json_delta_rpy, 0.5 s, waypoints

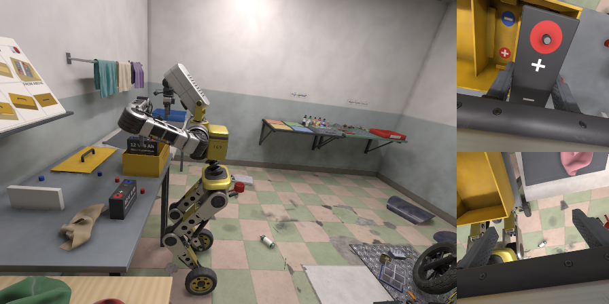R 254 -320 1081, 0 0 -100, 0 -100 0, 110. L 327 56 1000, 0 0 -100, 3 100 0, 51. Base. Camera 70 1156 1400, -17 -92 -35, -98 13 13

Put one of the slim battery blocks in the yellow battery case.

{"right": {"position": {"x": -0.9, "y": -0.1, "z": 0.1}, "rotation": {"roll": 0.0, "pitch": -0.1, "yaw": 0.0}}, "left": {"position": {"x": -0.5, "y": 0.2, "z": -54.1}, "rotation": {"roll": 0.1, "pitch": 0.0, "yaw": 0.0}, "grip": 0.37}, "base": {"forward": -0.1, "left": 0.0, "turn_left": 0.0}}
